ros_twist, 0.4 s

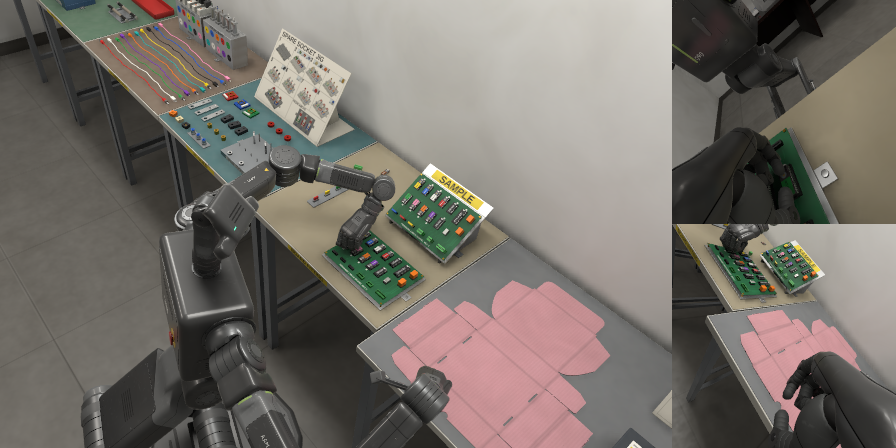R 410 -402 152, 0 0 -100, 71 71 0, 5, tips 18 32 107, 18 61 108, 7 44 75, -10 40 66, -21 39 59. L 497 202 21, 0 0 -100, 94 33 0, 6, tips 17 -31 105, 18 -61 105, 7 -43 74, -10 -40 66, -22 -39 59. Base. Camera -55 -916 1346, 29 65 -70, 93 -36 5

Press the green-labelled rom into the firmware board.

right_twist: {linear: {x: -0.004, y: 0.000, z: 0.001}, angular: {x: 0.00, y: -0.01, z: 0.00}}
right_gripper: {position: 0.006}
right_thumb: {thumb_x: 0.000, thumb_y: 0.000, thumb_z: 0.000}
right_index: {index_x: 0.000, index_y: 0.000, index_z: 0.000}
right_middle: {middle_x: 0.000, middle_y: 0.000, middle_z: 0.000}
right_ring: {ring_x: 0.000, ring_y: 0.000, ring_z: 0.000}
right_little: {little_x: 0.000, little_y: 0.000, little_z: 0.000}
left_twist: {linear: {x: -0.004, y: -0.001, z: -0.014}, angular: {x: 0.00, y: 0.00, z: 0.00}}
left_gripper: {position: 0.000}
left_thumb: {thumb_x: 0.000, thumb_y: -0.013, thumb_z: -0.006}
left_index: {index_x: 0.001, index_y: 0.012, index_z: -0.005}
left_middle: {middle_x: 0.000, middle_y: 0.000, middle_z: -0.011}
left_ring: {ring_x: 0.000, ring_y: 0.000, ring_z: -0.011}
left_little: {little_x: 0.002, little_y: -0.003, little_z: -0.011}
cmd_vel: {linear: {x: 0.000, y: 0.000}, angular: {z: 0.000}}
